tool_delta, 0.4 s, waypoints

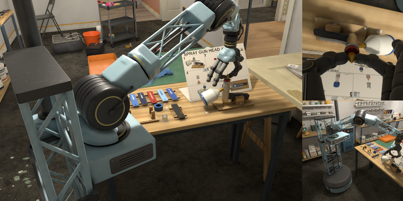R 386 649 1372, -1 100 0, -94 -1 -35, 13, tips 0 -21 157, 30 95 176, 0 15 160, -30 95 176. Base. Camera 1628, -2 49 87, 100 4 0

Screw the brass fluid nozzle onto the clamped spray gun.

R500500503500500500487t500501500i500512494m500497499r500512494 B500500500
